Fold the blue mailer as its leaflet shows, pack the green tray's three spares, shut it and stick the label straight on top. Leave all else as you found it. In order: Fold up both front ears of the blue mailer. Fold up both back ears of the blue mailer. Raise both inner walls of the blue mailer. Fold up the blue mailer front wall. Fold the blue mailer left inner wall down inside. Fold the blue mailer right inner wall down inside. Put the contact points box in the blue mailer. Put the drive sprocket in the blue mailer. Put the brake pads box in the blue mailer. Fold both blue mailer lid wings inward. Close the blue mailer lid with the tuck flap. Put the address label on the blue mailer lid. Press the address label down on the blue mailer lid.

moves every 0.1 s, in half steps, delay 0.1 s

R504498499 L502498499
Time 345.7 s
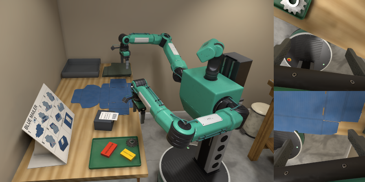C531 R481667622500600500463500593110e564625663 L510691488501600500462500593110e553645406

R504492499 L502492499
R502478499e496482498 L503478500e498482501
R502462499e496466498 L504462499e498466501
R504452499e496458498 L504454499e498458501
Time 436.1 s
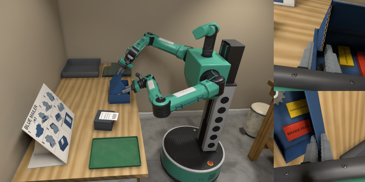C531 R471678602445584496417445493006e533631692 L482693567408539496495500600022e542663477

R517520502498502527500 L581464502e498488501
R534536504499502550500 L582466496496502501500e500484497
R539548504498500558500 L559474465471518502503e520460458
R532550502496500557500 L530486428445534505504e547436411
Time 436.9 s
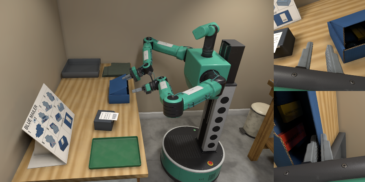C531 R480690603409542493458409496006e534644697 L500685550407536506522545587026e556646455

R507518499502500480500 L481490377445534505500e640468399
R511516501504500443522 L481492377447532504500e637482419
R512508503504500425500 L481490380447532504500e631488434
R517506502505500419513 L481492380447534504503e621498453
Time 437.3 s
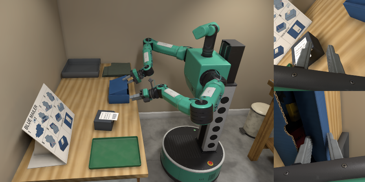C531 R482694603418557494443418495032e534641697 L496683520409537516540578549030e593638431

R520504502505500422500 L480492378447534504500e609510464
R524502501504500431514 L479498387449532507500
R524504501502500442500 L469520420462522517500
R523504500503500449500 L460544456476512527500
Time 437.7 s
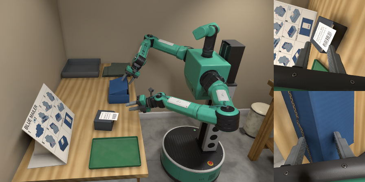C531 R485695603454589497412454493061e534636695 L493682498412541522544589511033e610640426

R522512503503500452505 L466550483487508523500
R520518502502500455500 L485526494494504512500
R515528503501500463500 L498502501
R510536503501500476500
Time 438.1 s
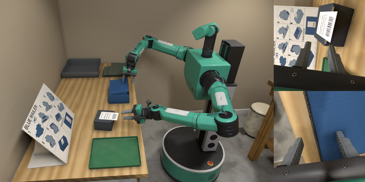C531 R489698603491600499401491492066e530639689 L486691491408531524531595498033e609647425

R507534502502500486500
R502520503
R502512503
hold
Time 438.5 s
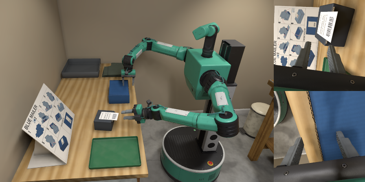C531 R490702603499600500400499492066e530641688 L486690491408530524531595498033e609647425

hold
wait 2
L500496503
hold
hold
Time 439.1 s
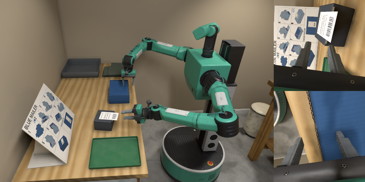C531 R490702603499600500400499492065e530641688 L486690491408530524531595498033e609647425

hold
R502486503 L492516516500500510500
R499462506500500497489e502478499 L484532528502500522497
R482452509 L483540534501500527500
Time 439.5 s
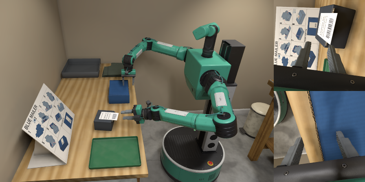C531 R490698604500600500400500492054e530640688 L484694494406524524524597498032e605651426

R466456515500500500486 L485536535501500527490
R452470517 L473528534502500522500
R447478520500500500487 L461514528502500516496
R445480521 L468504518
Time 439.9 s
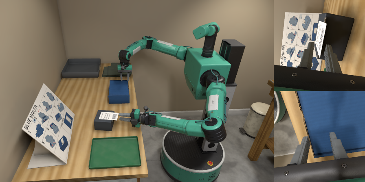C531 R480691606500600500400500492027e529637686 L478700500403508524508600500018e595660429

R445480521500498500486 L486500508500500503482
R445480521 L498496501
R447482520501500502487e492492473
R445482518500500503500e490492472
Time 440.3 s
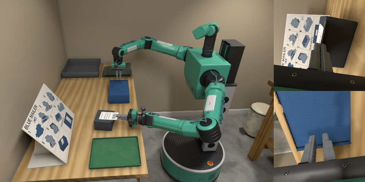C531 R468688610500600500400500491000e528636682 L476701501403507524507600500000e594661430

R450482517e490494472 L503496500
R469488512 L513488500
R491494507500500500500 L527476499
L550448499
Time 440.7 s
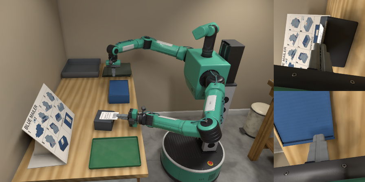C531 R460686613500600500400500491000e527635679 L478699501403507524507600500000e596660429

L562426504e549468481
L554432536e518472493
R501500502 L534454572500498500500e469484509
L513478600500496500500e422492527
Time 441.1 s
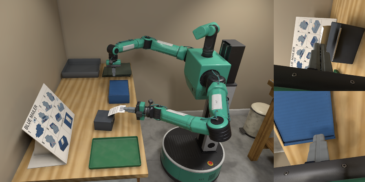C531 R461685613500600500400500491000e527635679 L488686508403507524507600500000e600655428

L500492610500494500500
L497496612500494500500
L500498612500494500500
L500496612e389512576
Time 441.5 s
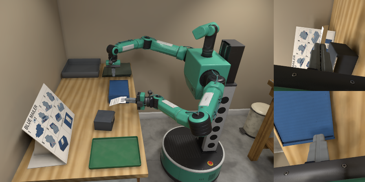C531 R460686613500600500400500491000e527635679 L488685531402507519507600500000e578656438

L498496614498496501500e389506586
L497498612498494501500e394508595
L499498611500494500500
L499498611500494500500
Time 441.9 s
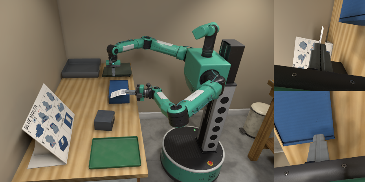C531 R460686613500600500400500491000e527635679 L487685555401507515507600500000e555658457

L498496609500494500500e423520609
L498498609500496500500e432510613
L499496611500496500500e441512616
L499496611500494500500e450516617
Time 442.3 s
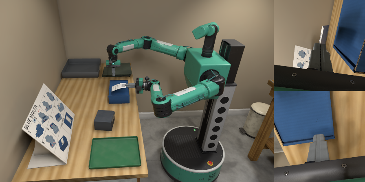C531 R460686613500600500400500491000e527635679 L486685576401507512507600500000e543661475

L498500607e461516615
L487520590500496500500
L478538566
L486532534
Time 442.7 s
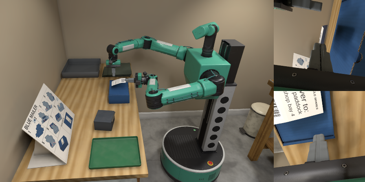C531 R460686613500600500400500491000e527635679 L482689599401507508507600500000e534667502

L497510510
hold
hold
hold
